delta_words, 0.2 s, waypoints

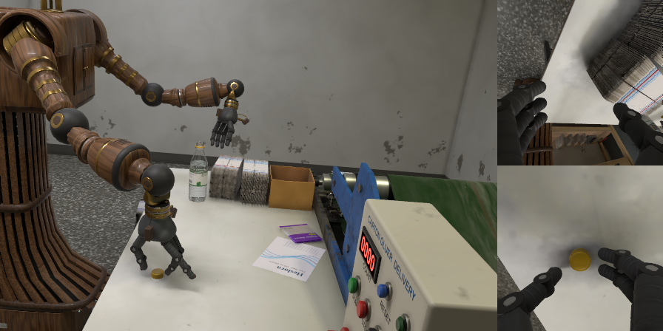R -180 631 1022, 0 100 0, 97 0 -22, 46, tips 0 -33 145, 23 31 146, 0 31 147, -23 103 129. L -63 528 1831, -14 90 -40, 42 -32 -85, 86, tips 0 53 145, 23 -51 147, 0 -51 147, -23 -51 147. Camera 662, 3 32 95, 100 -8 0

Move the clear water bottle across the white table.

R down 15 near 1 tipaway 0 open 1t500500500i500500500m500500500r500500500 L right 0 tipaway 0 open 1t500500501i500500500m500500500r500500500
